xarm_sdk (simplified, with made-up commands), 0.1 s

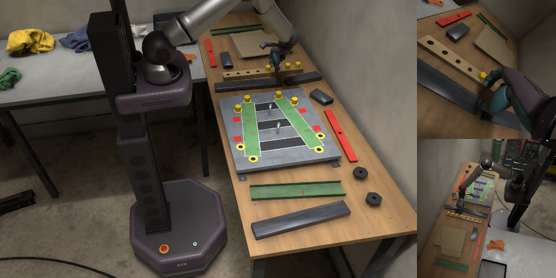R 569 272 925, 0 0 -100, 4 100 0, 37, tips 15 21 124, 24 73 125, 7 73 125, -10 40 66, -22 39 59. Base. Camera 104 -1042 1804, 7 71 -70, 99 -15 -6
arm.set_servo_cartesian([569.1, 272.4, 925.3, -179.8, -0.2, 177.7])
arm.set_gripper_position(327)
arm.move_thumb(15.1, 21.1, 123.8)
arm.move_index(23.8, 72.8, 125.2)
arm.move_middle(6.6, 73.1, 125.0)
arm.move_ring(-10.3, 40.5, 66.2)
arm.move_little(-21.7, 39.2, 59.3)
base.move(0.0, 0.0, 0.0)

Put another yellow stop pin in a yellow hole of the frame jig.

arm.set_servo_cartesian([563.1, 326.7, 919.6, -180.0, 0.0, 177.7])
arm.set_gripper_position(324)
arm.move_thumb(15.2, 21.0, 123.8)
arm.move_index(23.8, 72.9, 125.2)
arm.move_middle(6.6, 73.2, 124.9)
arm.move_ring(-10.3, 40.4, 66.3)
arm.move_little(-21.5, 38.9, 59.2)
